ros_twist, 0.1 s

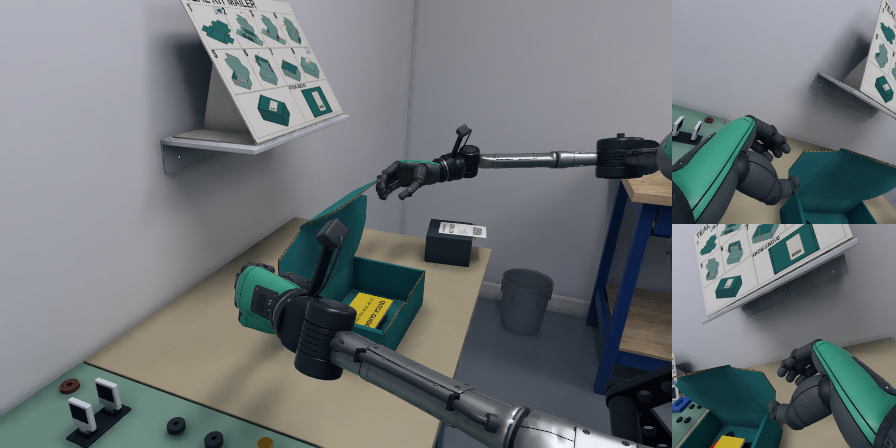R 614 -233 203, 16 90 -39, 98 -9 19, 34, tips 15 22 125, 21 71 126, 4 72 126, -12 72 122, -28 74 109. L 621 233 202, 24 -90 -37, -97 -20 -13, 33, tips 15 -24 124, 21 -70 125, 4 -72 125, -12 -72 122, -28 -74 109. Base. Camera 301 741 521, 39 -84 -37, -90 -43 1

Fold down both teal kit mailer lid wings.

right_twist: {linear: {x: 0.071, y: 0.036, z: 0.013}, angular: {x: 0.50, y: 0.43, z: -0.44}}
right_gripper: {position: 0.034}
right_thumb: {thumb_x: 0.000, thumb_y: 0.000, thumb_z: 0.000}
right_index: {index_x: 0.000, index_y: 0.000, index_z: 0.000}
right_middle: {middle_x: 0.000, middle_y: 0.000, middle_z: 0.000}
right_ring: {ring_x: 0.000, ring_y: 0.000, ring_z: 0.000}
right_little: {little_x: 0.000, little_y: 0.000, little_z: 0.000}
left_twist: {linear: {x: 0.034, y: -0.001, z: 0.010}, angular: {x: -0.33, y: 0.24, z: 0.23}}
left_gripper: {position: 0.033}
left_thumb: {thumb_x: 0.000, thumb_y: 0.000, thumb_z: 0.000}
left_index: {index_x: 0.000, index_y: 0.000, index_z: 0.000}
left_middle: {middle_x: 0.000, middle_y: 0.000, middle_z: 0.000}
left_ring: {ring_x: 0.000, ring_y: 0.000, ring_z: 0.000}
left_little: {little_x: 0.000, little_y: 0.000, little_z: 0.000}
cmd_vel: {linear: {x: 0.000, y: 0.000}, angular: {z: 0.00}}
